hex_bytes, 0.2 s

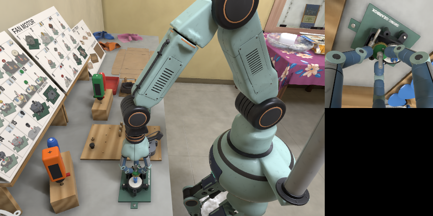R -48 597 440, 1 100 0, 4 0 -100, 22, tips 0 -20 146, 16 10 146, -16 10 146. Base. Camera 671, 5 60 80, 100 -8 0

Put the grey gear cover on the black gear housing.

800800800800800800DCF800800800800800800800800800800800800
